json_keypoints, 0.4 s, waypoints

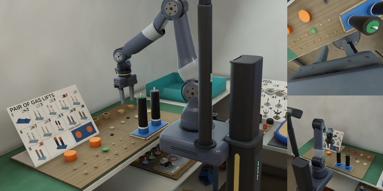R 395 82 1064, -5 0 -100, -15 -99 1, 49. Base. Camera -616 1249 1589, 58 -75 -31, -80 -60 -6
{"arm": {"points": [400.3, 81.6, 1184.0, 399.8, 115.6, 1063.9, 389.7, 47.8, 1064.3]}, "base": [0.0, 0.0, 0.000]}

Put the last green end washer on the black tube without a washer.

{"arm": {"points": [437.1, 188.2, 1060.0, 427.9, 220.6, 939.8, 439.4, 153.0, 940.3]}, "base": [-0.1, 0.1, 0.000]}
